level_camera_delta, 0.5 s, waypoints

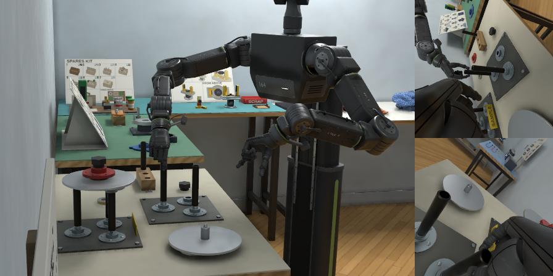R -128 496 1833, 0 100 0, 4 0 -100, 14, tips 15 22 104, 14 58 105, 6 38 58, -8 34 52, -18 34 47. L 132 448 1637, -46 82 -35, 60 0 -80, 61, tips 13 11 103, 13 -89 104, 5 -37 63, -8 -34 56, -18 -33 50. Base. Camera 649, 0 21 98, 100 -2 0

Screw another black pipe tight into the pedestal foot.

R500500500500500500486t490513499i509487499m500500499r500500500l500500500 L500500500500500500501t500500500i500500500m500500500r499500500l500500500 B500500500
